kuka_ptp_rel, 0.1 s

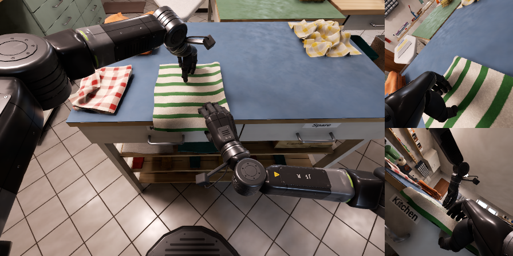R joints 51 42 -87 125 -41 -63 92, 471 -40 846, 72 26 -65, 61 22 76, 56, tips 15 11 125, 21 82 125, 5 82 125, -13 83 121, -28 85 109. L joints 98 11 -99 58 79 -56 34, 662 13 878, -8 3 -100, -94 34 9, 39, tips 15 -20 124, 21 -74 125, 4 -74 125, -12 -75 122, -28 -77 109. Torso joints 228. Base. Head 0 49. Camera 120 -1 1305, 58 0 -81, 0 -100 0

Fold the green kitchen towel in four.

R: PTP_REL {A1 -0.12, A2 0.58, A3 0.10, A4 0.23, A5 -0.14, A6 0.30, A7 0.23}
R: GRIP(55.7)
L: PTP_REL {A1 -0.06, A2 -0.47, A3 0.08, A4 -0.47, A5 -0.02, A6 -0.07, A7 0.00}
L: GRIP(39.7)
